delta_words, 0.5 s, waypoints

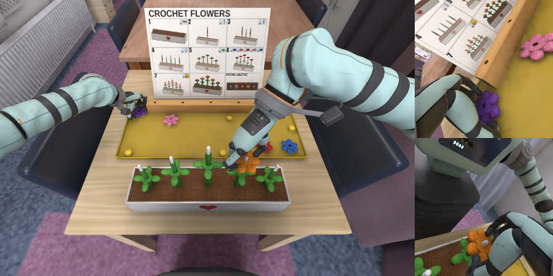R 74 336 181, 4 100 -9, -85 -2 -53, 25, tips 14 12 91, 14 62 92, 5 37 57. L -252 518 489, 0 100 0, -40 0 -92, 33, tips 13 -8 93, 13 -70 94, 5 -37 62. Base. Head 0 40. Camera 1254, 0 81 58, 100 0 0

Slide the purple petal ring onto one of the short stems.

R up 1 away 1 open 1t500499500i500501500m500500500 L down 4 tipaway 0 close 6t500496499i500504498m500500495 B500500500
